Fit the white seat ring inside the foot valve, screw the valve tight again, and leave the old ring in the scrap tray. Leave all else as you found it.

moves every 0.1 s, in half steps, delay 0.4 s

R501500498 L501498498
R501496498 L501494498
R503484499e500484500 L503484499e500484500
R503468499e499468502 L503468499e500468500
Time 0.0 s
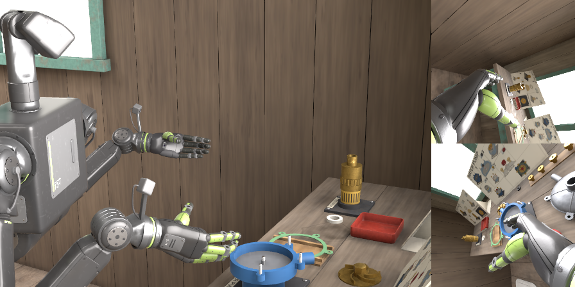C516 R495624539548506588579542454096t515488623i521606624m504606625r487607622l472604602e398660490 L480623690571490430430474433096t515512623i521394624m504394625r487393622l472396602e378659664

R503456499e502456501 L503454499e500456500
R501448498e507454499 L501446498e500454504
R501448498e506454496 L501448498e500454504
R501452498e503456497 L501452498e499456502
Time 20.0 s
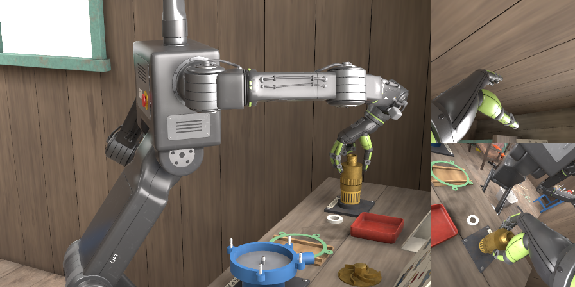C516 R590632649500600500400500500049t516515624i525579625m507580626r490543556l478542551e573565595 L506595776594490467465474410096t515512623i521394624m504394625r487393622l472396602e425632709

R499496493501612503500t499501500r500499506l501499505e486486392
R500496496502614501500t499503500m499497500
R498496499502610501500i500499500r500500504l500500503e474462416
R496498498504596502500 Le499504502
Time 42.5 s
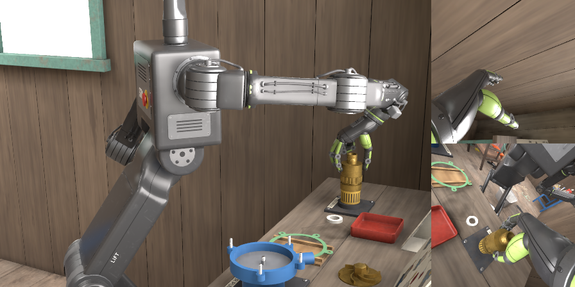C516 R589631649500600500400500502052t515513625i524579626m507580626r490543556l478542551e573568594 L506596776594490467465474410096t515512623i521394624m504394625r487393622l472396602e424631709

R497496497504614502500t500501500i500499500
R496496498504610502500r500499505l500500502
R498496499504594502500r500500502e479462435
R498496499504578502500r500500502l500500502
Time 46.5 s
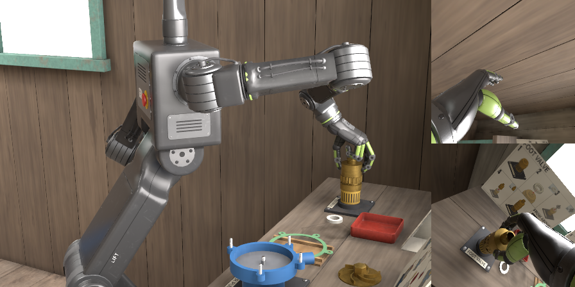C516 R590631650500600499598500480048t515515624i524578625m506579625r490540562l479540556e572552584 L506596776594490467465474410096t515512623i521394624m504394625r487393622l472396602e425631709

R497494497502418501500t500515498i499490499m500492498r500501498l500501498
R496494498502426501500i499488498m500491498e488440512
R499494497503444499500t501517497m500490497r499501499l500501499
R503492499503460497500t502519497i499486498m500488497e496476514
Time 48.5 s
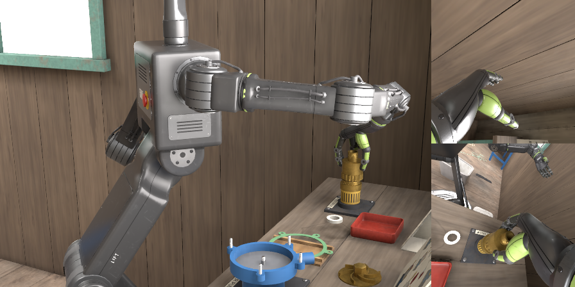C516 R590629649500600500430500571049t515515625i524578626m506579626r490543556l478542551e570569572 L507596776594490467465474410096t515512623i521394624m504394625r487393622l472396602e424632709

Li499500500m500505500r500501500
Li497500500m500529496r500518501l500505503
Li496500500m501553477r501547490l503533506
R499494497500498500500 Li495500500m502553460r502563461l507560489
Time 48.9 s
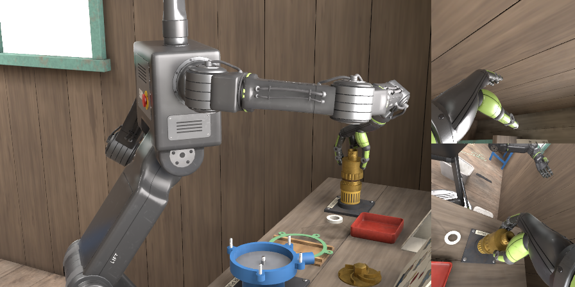C516 R590628649500600500430500571049t514515625i525578626m506579625r490543556l478542551e570568572 L506596776594490467465474410096t515512623i521394624m504394625r487393622l472396602e424632709

Re502492505 Lm502532455r502545450l507558460
Lr501518457l502530455
Rt503521496i498488498m500490498 Lm500501489l500506469
Lm500500497r501500493l501498489
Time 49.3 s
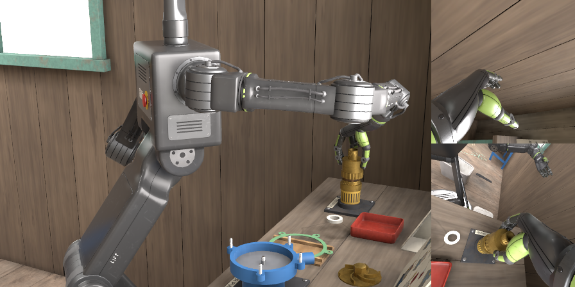C516 R590628649500600500430500571049t514514625i525578626m506579625r490543556l478542551e570568572 L507596776594490467465474410087t515512623i518394624m504425620r488415622l473406607e424632709

hold
Lr500500499l501500498
Lr500500499
Ll500500499
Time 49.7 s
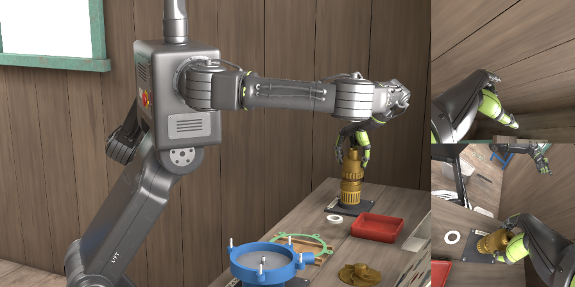C516 R590628649500600500429500571049t514514624i525578626m506579626r490543556l478542551e571567572 L507596776594490467465474410072t515512623i515395624m506456576r489460569l478462564e425631709

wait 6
Rt501522496i499488498
hold
hold
hold
hold
hold
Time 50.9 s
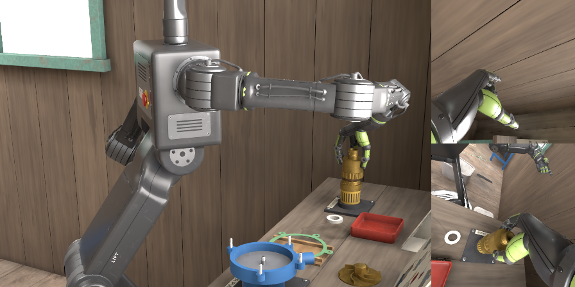C516 R590628649500600500429500571049t516514625i524578626m506579626r490543556l478542551e571567572 L507596776594490467465474410072t515512623i515395624m506456575r490460566l479461560e425631709

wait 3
Rt501521496
hold
hold
R496486498 Lt500497501i500506501
R496474498 Lt500488502i500517502
R499466497 Lt500489501i500517501
R497464497 Lt500488500i500513500
R483458489 Lt500491500i500511500
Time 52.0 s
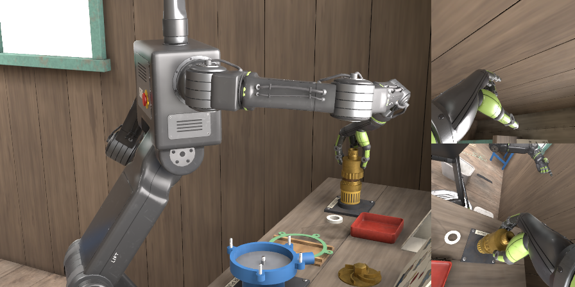C516 R590628649500600500429500571049t515514624i525578626m506579626r490543556l478542551e571567572 L507596776594490467465474410072t515512623i515395624m506456575r490460566l479461560e425631709

R468460478500502500500t501519497i499492499 L502498496t500489500i500513500
R445484460500506500500t501517497i499493499m499490497e481486436 L513504484t500487500i500512500
R425514445500508500500i499494499m499491498e470496420 L528514468502502501500i500511500
R423540440500508500500t501516498m500491498e466510421 L547524450505504504500t500490500i500505500
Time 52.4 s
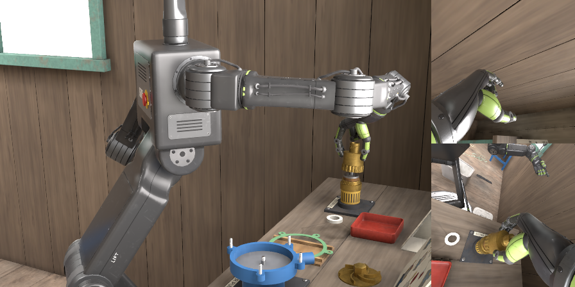C516 R589622649500600500429500571047t515515624i525575625m506579626r490543556l478542551e570565572 L507596776594490467465474410048t515498624i515414625m506456575r490460566l479461560e425631709

R429554442500508500500e464520426 L562532439508506506500t500491500i500504500e502508475
R431556443501508503500e459520431 L572534432511508509500t500499500i500503500e474488494
R428554444501510503500e456518434 L572536430516512513500t501489498i502515497m500500498r500500498l500500498e470482509
R427552446500510500500e453516437 L570536430518514514500t500497499i500504499m500500499r499500500l501500500e495496511
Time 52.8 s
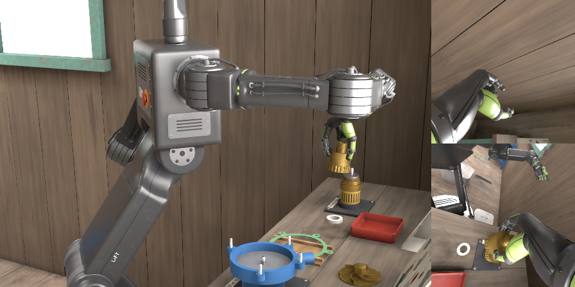C516 R577621640501600499432501574047t515515624i524575625m505579626r490543556l478542551e566563559 L511598772593491466464475410028t515485625i515428625m506456575r490460566l479461560e426632707

R431550447500508500500e454512444 L572536430518514514500t501485497i501511497m500500498r500500498l500500498
R453552463 L573534429517514516500t499501501i498492502m500500501r500500501l500500501
R474554480500502500500 L573534429517514516500e525510519
R490546492 L574534427517514516500i499491502e531512519
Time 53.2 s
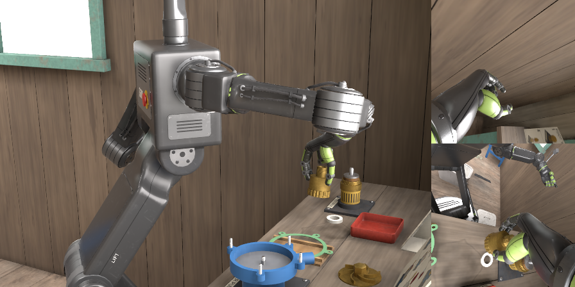C516 R562634628500600500438500578048t515515625i524575625m506579626r490543556l478542551e558567544 L526606757591501458459481411014t516476624i516438624m506456574r490460565l479461559e423631705

R498532499 L570532425517514516500
R502516501 L567526422517514516500e553520503
L564524418520514515500e552516506
Rt499517497 L560520414520514515500e552514511
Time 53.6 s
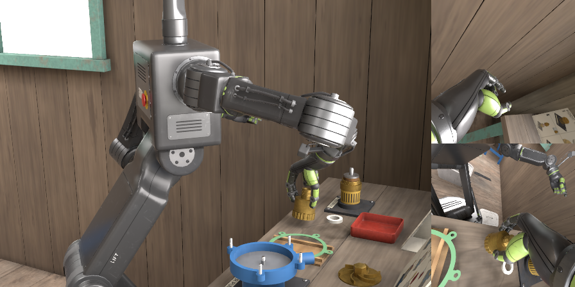C516 R552646621500600500440500580048t516515625i524575625m506579626r490543556l478542551e551570536 L542615741585517450452488413015t515474624i515433626m506456574r490460566l478461559e428634707

L557516409517514516500e558514511
R499498502 L553508405517514516500e560510516
L547502403518514514500e569510507
L543498401518514514500e575508507
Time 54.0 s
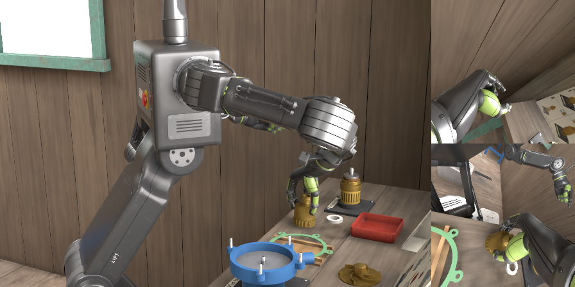C516 R553649621500600500440500580048t516515625i525575625m506579626r490543556l478542551e551572537 L556621723577533445444494418017t515476625i515431626m506456574r490460566l478461560e439638708

L540494398517514516500e585504514
L537490396519516517500e594496524
L534490397518516514500e602488530
L532490396516514513500e610478528
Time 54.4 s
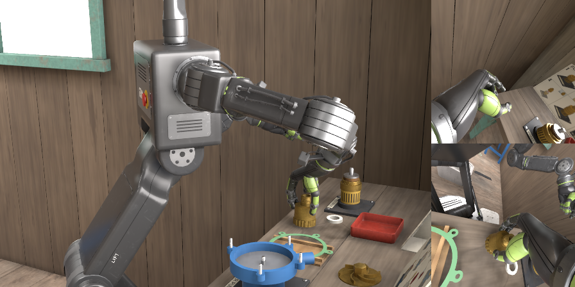C516 R553649621500600500440500580047t515515624i525575625m506579626r490543556l478542551e551572537 L567623702567548443436497423017t515476625i515431626m506456574r490460566l478461560e452640710

L530490396514512512500e614470517
L531494400511510509500e607466508
L529502410507506505500e592464504
L524512436503504503500e561472504
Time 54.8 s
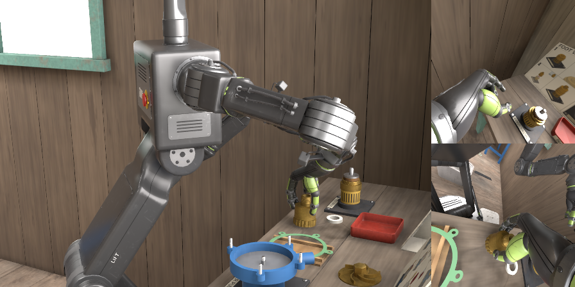C516 R553649621500600500440500580047t515515624i525575625m506579626r490543556l478542551e551572537 L575622679554562443428500431017t515476625i515431626m506456574r490460566l478461560e472640714

L518518462e530486495
L509512484e509498495
L500502496
hold
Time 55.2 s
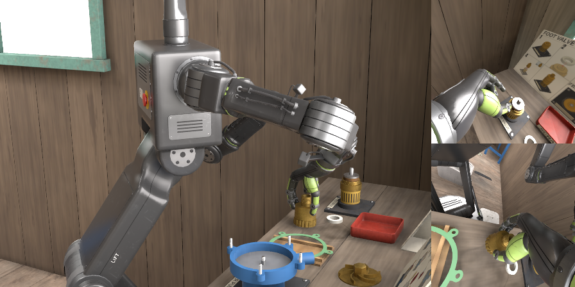C516 R553649620500600500440500580047t515515624i525575625m506580626r490543556l478542551e551572537 L582622659548569446424501435017t515476625i515431626m506456574r490460566l478461560e494633716

hold
hold
hold
L497498503
L497496503
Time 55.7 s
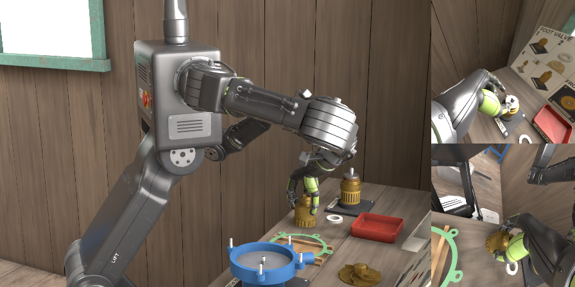C516 R553649621500600500440500580047t515515624i525575625m506580626r490543556l478542551e551572537 L583625655547570445424500435017t515476625i515431626m506456574r490460566l478461560e498631715

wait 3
R497500501
R497502501
R499506502
R498508504
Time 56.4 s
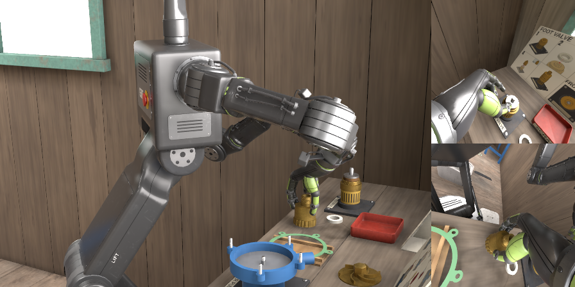C516 R553649621500600500440500580047t515515624i525575625m506580626r490543556l478542551e551572537 L583625655546570445424500435017t515476625i515431626m506456574r490460566l478461560e498631715

R497496501
R497494501t499519497m500491498
hold
hold
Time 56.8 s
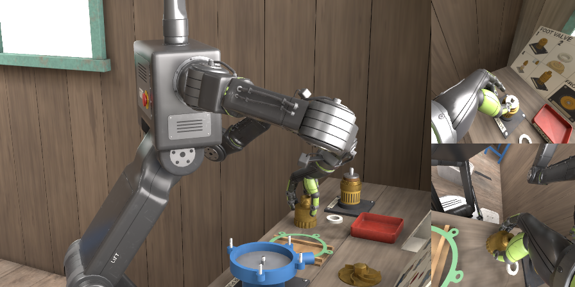C516 R553650621500600500440500580047t515515624i525575625m506579625r490543556l478542551e551572537 L583625655546570445424500435017t515476625i515431626m506456574r490460566l478461560e498631715

hold
hold
Rt501519497i499493499m500490498
R498500504499498502500
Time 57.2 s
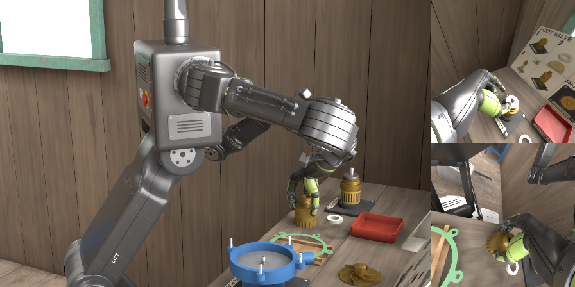C516 R553650621500600500440500580047t514515624i524575625m506579625r490543556l478542551e551573537 L583625655546570445424500435017t515476625i515431626m506456574r490460566l478461560e498631715

R498504504
R498508504
R497496501
hold
hold
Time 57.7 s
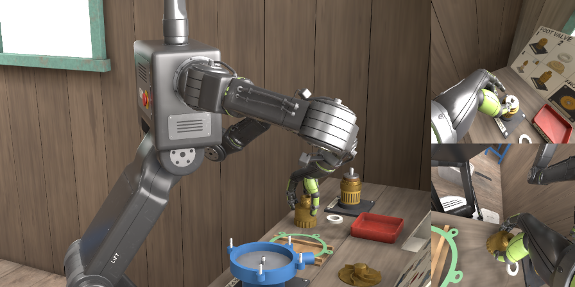C516 R553650621499600500439500580047t514515624i524575625m506579625r490543556l478542551e552573537 L583625655546570445424500435017t515476625i515431626m506456574r490460566l478461560e498631715

hold
hold
hold
R499498502t501515498i499495499m500492498 L502502496
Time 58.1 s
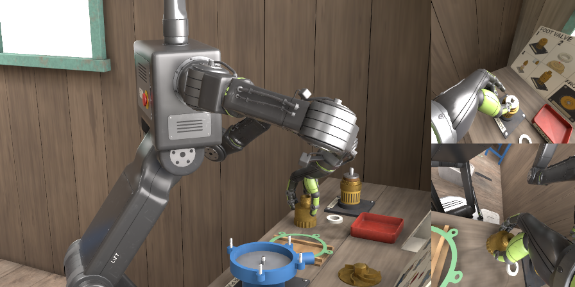C516 R553650621499600500439500579047t514515624i525575625m506579625r490543556l478542551e552573537 L583625655546570445424500435017t515476625i515431626m506456574r490460566l478461560e498631715

Rt500505500i500498500m500497500 L506506492
Rt500499500i500501500m500501500 L509510489
R497494501t500497500i500503500m500503500 L510510487
R497478501t500495500i500505500m500505500 L509512489
R497462501t500490500i499513500m500510500r500500503l501498502 L509512489
R497450501t500493500i499511500m500506500r500499504l501497503 L508512490
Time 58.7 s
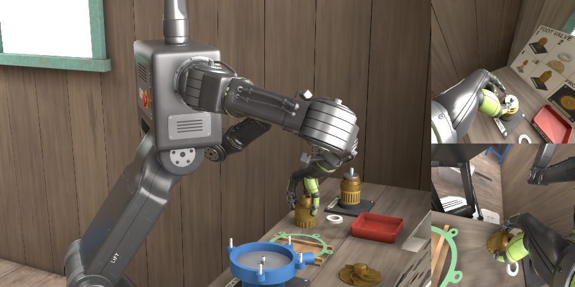C516 R553650621499600500439500579048t515514624i525575625m506579625r490543556l478542551e552573537 L584626655546570445424500435017t515476625i515431626m506456574r490460566l478461560e498631715

R496448500r500498507l500499504 L506512490
R497456501t501500500r500499504l500499503 L506512492
R497466503r500500504 L505508493
R497480501r500500502l500500502 L502504496
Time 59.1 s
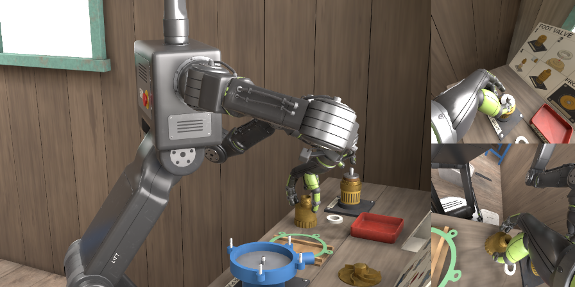C516 R553646621500600500439500579060t514508625i525581626m506585626r490542556l478541551e551571537 L587629652546570445424500435017t515476625i515431626m506456574r490460566l478461560e499632712

Rr500500502
Rr500500502l501500502
Rl501500502
Rr500499501
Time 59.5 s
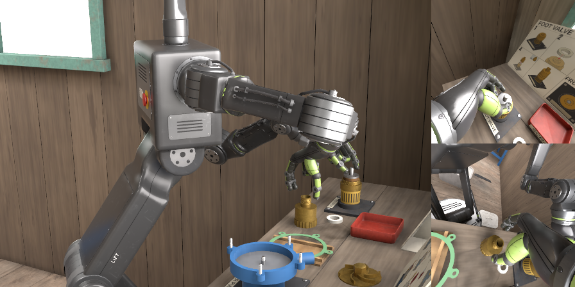C516 R553637621500600500439500579069t515505625i524589625m506589625r490541563l478539556e550568535 L589631649547570445424500435017t515476625i515431626m506456574r490460566l478461560e499632710

Rr500499501l500500502
R497498503
R496496505
hold
R498498504
hold
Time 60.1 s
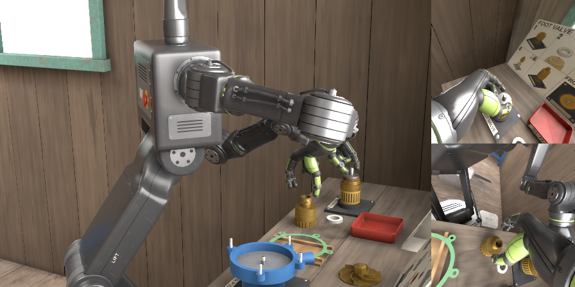C516 R553636621499600500439500579069t515505625i524589625m506589625r490540566l479539559e550568535 L589632649546570445424500435017t515476625i515431626m506456574r490460566l478461560e499632710

hold
Lt500494500i500506500
hold
Lt500494500i500506500
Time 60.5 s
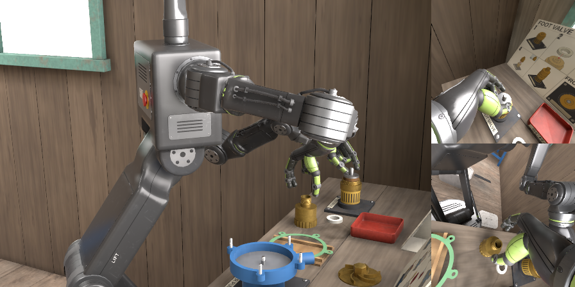C516 R553636621499600500439500579069t515505625i524589625m506589625r490540566l479539560e550568535 L589632649546570445424500435017t515476625i515431626m506456574r490460566l478461560e499632710

Lt500495500i500507500
Lt500495500i500506500
Lt500495500i501507500
Lt500495500i501507500
Lt500498499i500503499
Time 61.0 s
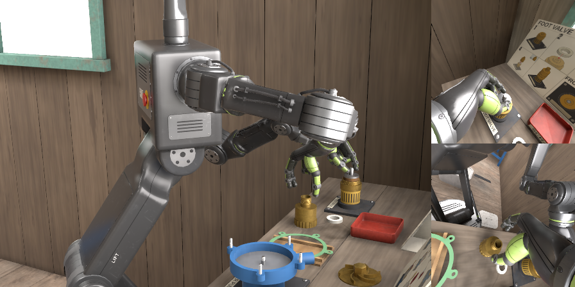C516 R553636621499600500439500579069t515505625i524589625m506589625r490540566l479539560e550568535 L589632649546570445424500435009t515470625i515436626m506456574r490460566l478461560e499632710

Lt500493498i501508497m500500499r500500499l500500499
Lt501488496i502513494m500500497r500500497l501500497
Lt502484494i503514493
Lm500500497r500500497l501499497
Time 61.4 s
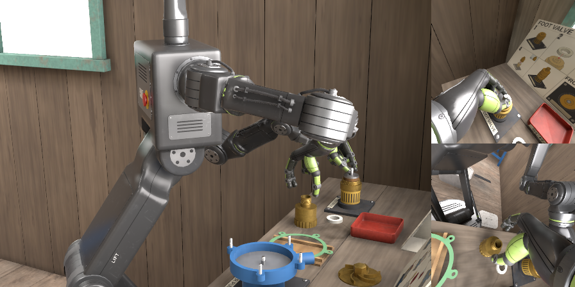C516 R553636621499600500439500579069t515505625i524589625m506589625r490540566l479539560e550568535 L589632649547570445424500435002t515466625i516442627m506456574r490460566l478461560e499632710

Lt502482495i503517494m500500497r500500497l501499497
Lt501488497i502514496m500500497
Lt501492499i501511498m500500497r500500497l500500498
Li501511497m500500497l500500498
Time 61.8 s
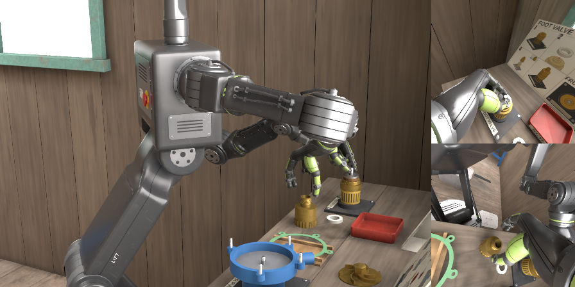C516 R553636621499600500439500579069t515505625i524589625m506589625r490540566l479539560e550568535 L589632649546570445424500435000t515465624i516444626m506456572r490460563l479461557e499632710

Lm500500497r500499498l500499498
Rm500499500
Rt500496500i498505500m500487496
Rt500490500i495511500m499466480 Lt501490497r499498499
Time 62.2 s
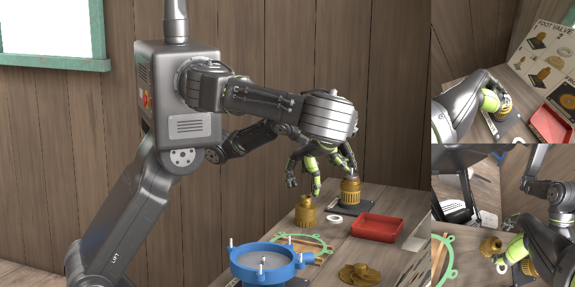C516 R553636621499600500439500580069t515505625i524589625m506589625r490540566l479539560e550568535 L589632649546570445424500435000t515464625i517443627m506456568r490460560l479460554e499632710

Rt500485499i494514499m500460462
Rt500487498i494511498m501471459
hold
hold
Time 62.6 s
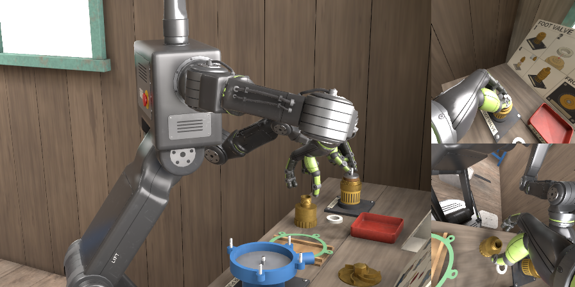C516 R553636621499600500439500579068t515504625i523590626m506585625r490540566l479539560e550568535 L589632649547570445424500435000t515465625i516443627m506456566r490459558l479459553e499632710

Ri499501500m500499494
Rm500500495
hold
hold
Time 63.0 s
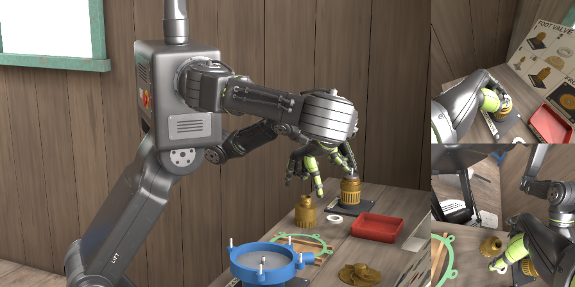C516 R553636621499600500439500579071t515489623i516605624m506544581r490540566l479539560e550568535 L589632649546570445424500435000t515465625i516443627m506456566r490458558l479459552e499632710

hold
hold
hold
hold
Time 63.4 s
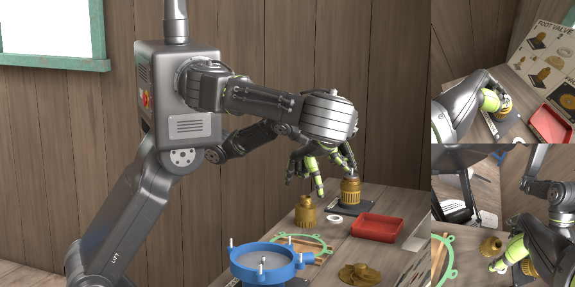C516 R553636621499600500439500579072t515488623i515606624m506544574r490540566l479539560e550568535 L589632649546570445424500435000t515465625i516443627m506456566r490458558l479459552e499632710

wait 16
Rt500516502i500490502 L497488501
R499496502t500518502i500489502 L497478501
R506484507503500499500i500485501 L497472501
R515474515504502495500t500511500i500489500 L497470501
R528478527508506486500t500505500i500490500 L498468504498498499500t502489497i502513496e517490501
R538486533512510477500t500505500i500496500 L498466506t502488496i502514495m500499498r500500499l500500499
R541492537516512472500i500496500e502492501 L498466516t503486496i503515495
R539494536517514470500t500504500i500497500 L497468533500498500500t503485495i503517494m500499498r500499498l500499499
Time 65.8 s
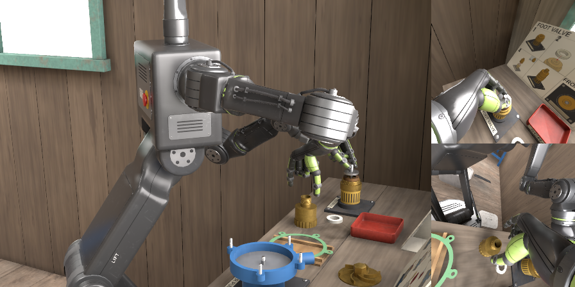C516 R553635622500600500439499580050t515504625i515593626m506544574r490540566l479539560e550568535 L589628649546570445424500435000t515465625i516443627m506456566r490458558l479459552e501631709

R539494536517514470500t501514499i501486499m500500497r500500498l500500498 L498486562500492500500t503483494i503517493e493494538
R537494535517512470500t500504500i500495500m500500499r500500499l501500500 L499504586500488500500i502518493e479494561
R538492533517512470500t499497500i499503500m500500501r500501500 L498512599501486498500e469496565
R538490533516514472500r500500501l500500501 L498514599499486497500e464498556
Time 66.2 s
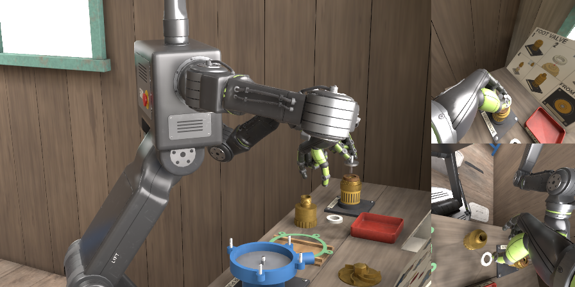C516 R562632628514599508445501583039t515510625i515584626m506544574r490540566l479539560e551567536 L589622650547569445424500435001t515465625i516444627m506455564r490458557l478459552e504630710

R538488533516514472500 L498510584498488499500e468498545
R539488536516512472500i500501500 L497504570500490500500
R548488542514508478500 L497502553500492500500
R554492542509506484500 L498502536
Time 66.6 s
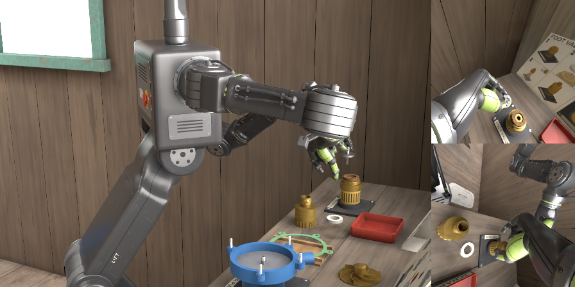C516 R572631636537591517454502589029t515516625i515578626m506544573r490540565l479539559e552567537 L589622667551569449430500429000t515465625i516444626m506455563r490457556l478458551e500628721

R541506532 L499500519
R521518517
R506516507 L497498501
hold
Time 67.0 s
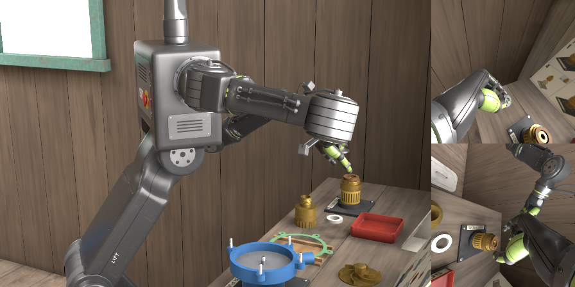C516 R582628644555581523462500592036t514512625i515582626m506544574r490540566l478539560e554570540 L589624683555569453435500424000t516464625i516444626m506455563r490457556l478458551e494628729

hold
hold
R500514500
R501530498499502497500
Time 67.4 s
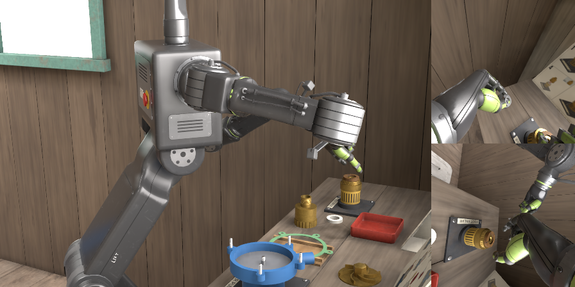C516 R589631649557579523463500593037t514511625i515582626m506544574r490540566l478539560e558572545 L589624685555569453435500424000t516464625i516444626m506455563r490457556l478458551e493628730

R501536498
R498530499
R497516501
hold
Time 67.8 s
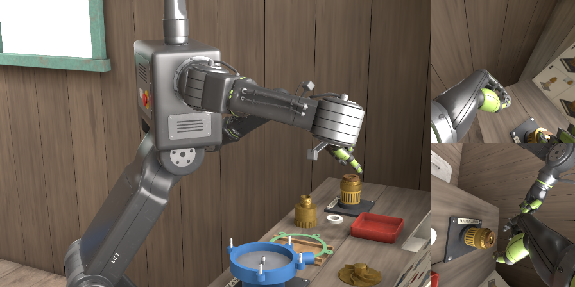C516 R589632649558578523463500593037t514511625i515582626m506544574r490540566l478539560e558573545 L589624685555569453435500424000t516464625i516444626m506455563r490457556l478458551e493628730

hold
hold
Rt500505500i500496500
hold
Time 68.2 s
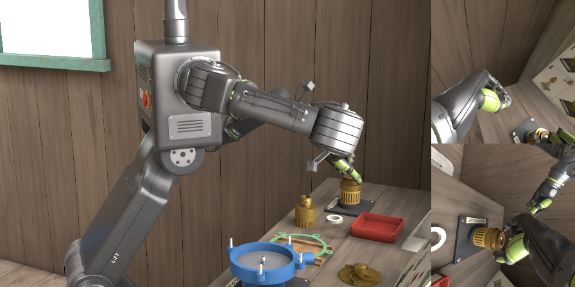C516 R589639649558578522464500593037t514511625i515582626m506544574r490540566l478539560e557577545 L589624685555569453435500424000t516464625i516444626m506455563r490457556l478458551e493628730

Ri500495500
Rt500504500i500495500
Rt500504500i500494500
Rt500504500i500497500
Rt500505500i500499500
Rt500505500
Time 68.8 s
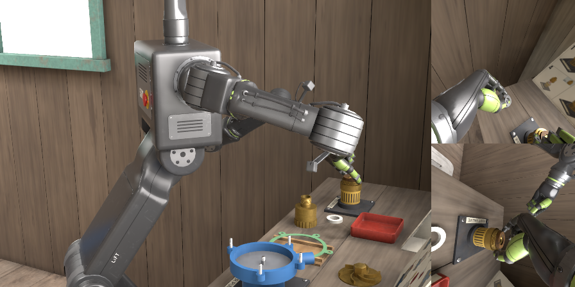C516 R589639649559578522464500593030t515516625i515578626m506544574r490540566l478539560e557577545 L589624685555569453435500424000t516464625i516444626m506455563r490457556l478458551e493628730

Rt501503499i501494499m500500499r500500499l501500499
Ri501492499m500500497r500500497l501500498
Rt501503499i501491499l501500497
Rt501504499m500500497r500500497
Ri500494499m500500497r500501498l500500498
Rm500500497r500501498l500501498
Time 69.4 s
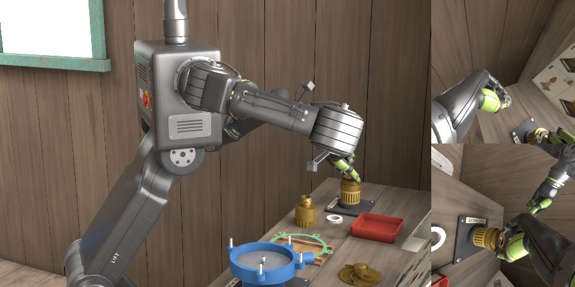C516 R589639649559578522464500593024t514521625i515576626m506544574r490540566l479539560e557577545 L589624685555569453435500424000t516464625i516444626m506455563r490457556l478458551e493628730

Lt501484495i503519493
R498492499
R498478499
R502466490
